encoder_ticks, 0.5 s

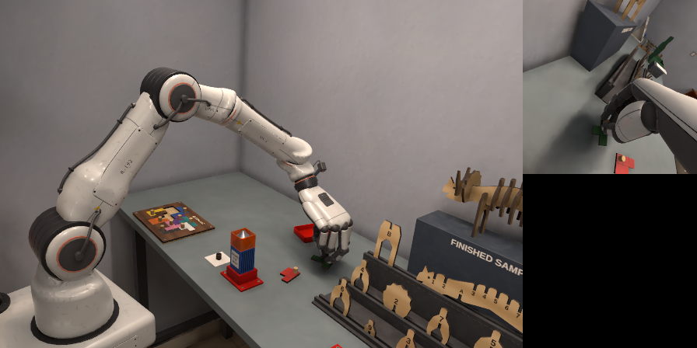R joints 9 34 89 -63 72 88, 665 -224 53, 0 0 -100, -6 -100 0, 1, tips 21 56 177, 34 79 178, 9 77 177, -14 58 88, -31 57 80. Torso joints 493. Base. Camera -255 -775 665, 70 62 -34, 67 -74 5
2145,2436,3059,1327,2869,3053,1,21,56,177,34,79,178,9,77,177,-14,58,88,-31,57,80,493,0,0,2048

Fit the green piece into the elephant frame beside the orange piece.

2097,2336,3191,1335,2744,3019,0,22,60,176,33,75,177,9,75,177,-14,58,88,-30,57,80,493,0,0,2048
